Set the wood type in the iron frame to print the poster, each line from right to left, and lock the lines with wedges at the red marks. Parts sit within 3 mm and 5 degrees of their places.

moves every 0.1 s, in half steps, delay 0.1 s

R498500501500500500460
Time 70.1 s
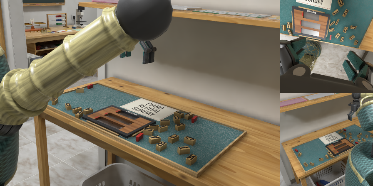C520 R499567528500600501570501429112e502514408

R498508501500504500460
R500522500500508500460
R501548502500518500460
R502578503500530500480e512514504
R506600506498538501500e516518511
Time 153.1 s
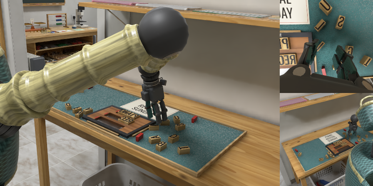C520 R523629539521597513553500415052e513526420

R504498502496422505500
R504500502493424504500e515538482
R504500502493424504500
R503500505492422502500
R503498505494422501500e511522507
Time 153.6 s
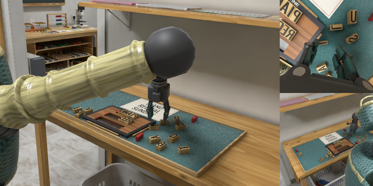C520 R525629539503598517598500478052e517536414

R502500503493422500500
R504500502495422499500
R502500503495424499500e510514517
R501498506493424497500
R500500504492422495500e509510523
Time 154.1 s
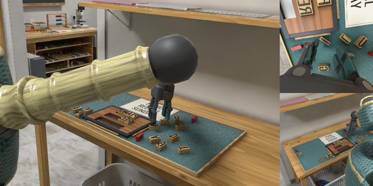C520 R526629540494599510587500549052e520541418

R501498506494422494500
R500500504497424495500
R500498504497424495500e507508515
R499500503497424495500
R501506502499428494500
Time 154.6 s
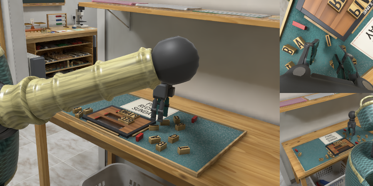C520 R526628541496600501533500594052e522543423

R501512502500436493500
R499514503500454496500e505512504
R498516501499472498500e507516503
R498512501499486498500e504508502
hold
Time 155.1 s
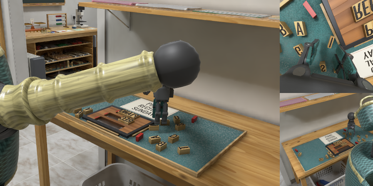C520 R526632541499600500490500600052e523546425

R498498501
hold
hold
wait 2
R499500498
hold
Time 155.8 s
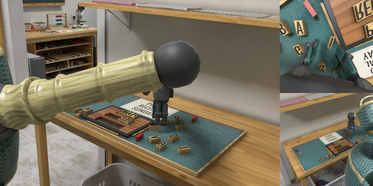C520 R526632541500600500488500599052e523546425

hold
hold
R498484501500510500500
R500474500501520502500
R499478498500538504500
